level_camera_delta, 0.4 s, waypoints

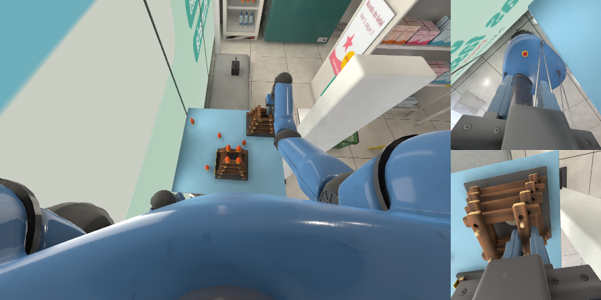R 269 724 581, 0 100 0, 100 0 -5, 17. L -218 775 58, 0 100 0, 80 0 59, 42. Base. Camera 860, 0 91 42, 100 0 0

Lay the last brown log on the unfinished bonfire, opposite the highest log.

R500500500500500500518 L500500500 B500500500
